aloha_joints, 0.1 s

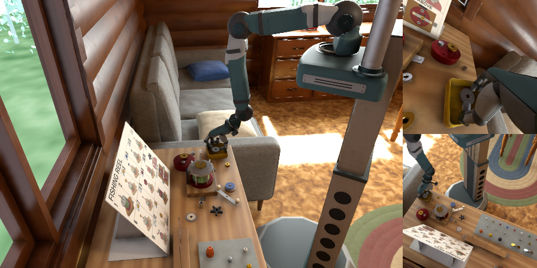R joints -14 90 101 -49 10, 463 123 21, -2 10 -99, 99 11 -1, 19, tips 16 23 107, 17 70 108, 7 45 63. Torso joints 939. Base. Camera -72 1126 839, 44 -72 -54, -86 -51 -1
[-0.248, 1.579, 1.763, -0.847, 0.168, 0.20, 0.016, 0.023, 0.107, 0.017, 0.070, 0.108, 0.007, 0.045, 0.063, 0.939, 0.000, 0.000, 0.000]

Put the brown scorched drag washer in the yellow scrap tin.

[-0.249, 1.578, 1.764, -0.847, 0.168, 0.20, 0.016, 0.022, 0.106, 0.017, 0.070, 0.108, 0.007, 0.045, 0.063, 0.939, 0.000, 0.000, 0.000]
